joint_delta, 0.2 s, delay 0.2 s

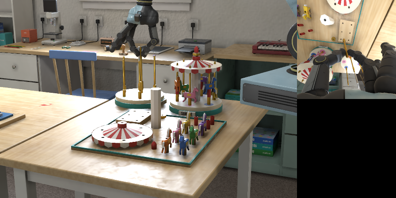R joints -3 23 16 107 -7 47 -7, 671 181 280, 8 5 -100, 87 49 9, 2, tips 0 -14 175, 30 106 170, 0 12 177, -30 106 171. Torso joints 482. Base. Camera -646 1410 575, 70 -67 -26, -70 -72 -1

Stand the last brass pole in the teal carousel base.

R563528467432515535468498t500510496i500492505m500484493r500490505 B500500500
